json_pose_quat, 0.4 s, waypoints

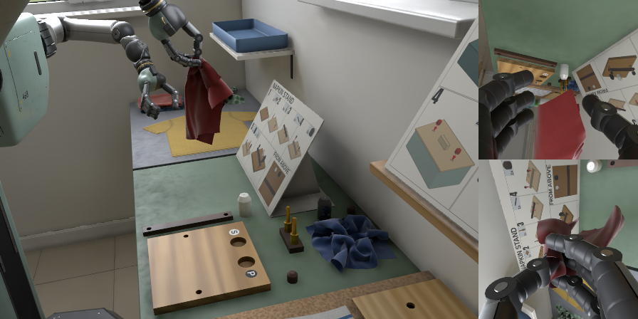R 534 17 428, 49 17 -85, -85 -14 -51, 0, tips 0 -7 145, 23 -3 144, 0 10 149, -23 -3 144. L 420 267 224, 36 -65 -68, 88 48 0, 49, tips 0 35 145, 23 -33 147, 0 -33 147, -23 -33 147. Base. Camera 561 -1077 662, 6 90 -43, 99 -9 -6
{"right": {"position": [0.534, 0.017, 0.428], "rotation": [0.231, -0.740, 0.616, -0.139], "gripper": 0.000, "thumb": [0.000, -0.007, 0.145], "index": [0.023, -0.003, 0.144], "middle": [0.000, 0.010, 0.149], "ring": [-0.023, -0.003, 0.144]}, "left": {"position": [0.420, 0.267, 0.224], "rotation": [0.347, 0.466, 0.788, -0.205], "gripper": 0.049, "thumb": [0.000, 0.035, 0.145], "index": [0.023, -0.033, 0.147], "middle": [0.000, -0.033, 0.147], "ring": [-0.023, -0.033, 0.147]}, "base": [0.000, 0.000, 0.000]}

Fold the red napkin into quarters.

{"right": {"position": [0.534, 0.024, 0.431], "rotation": [0.236, -0.730, 0.626, -0.138], "thumb": [0.000, 0.005, 0.140], "middle": [0.000, -0.004, 0.144]}, "left": {"position": [0.420, 0.268, 0.224], "rotation": [0.351, 0.465, 0.786, -0.208], "gripper": 0.050, "middle": [0.000, -0.033, 0.146]}}
